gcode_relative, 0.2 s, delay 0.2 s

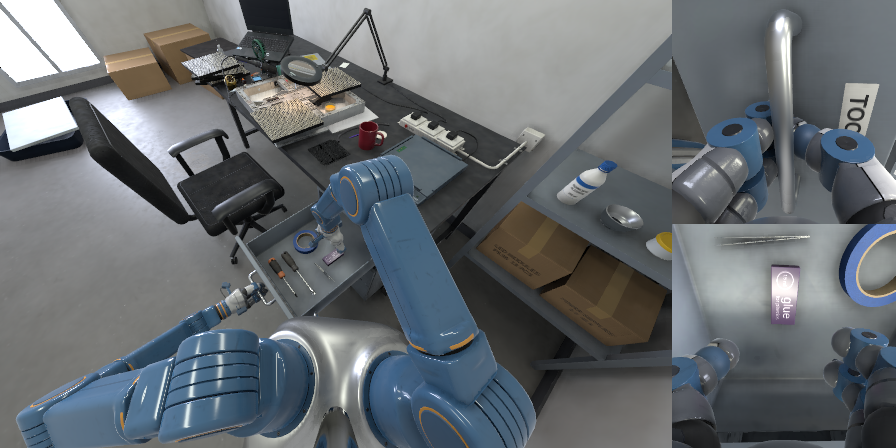R 475 62 162, 10 -5 -99, 72 70 4, 65, tips 0 -45 116, 15 43 117, -15 43 118. L 291 312 84, 68 -69 -24, 17 -17 97, 0, tips 0 8 114, 15 -5 118, -15 -5 118. Camera 52 7 901, 56 5 -83, 9 -100 0

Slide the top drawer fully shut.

T1 G91 G1 X-6.9 Y0.5 Z36.2 A0.0 B0.0 C0.0 S65.8
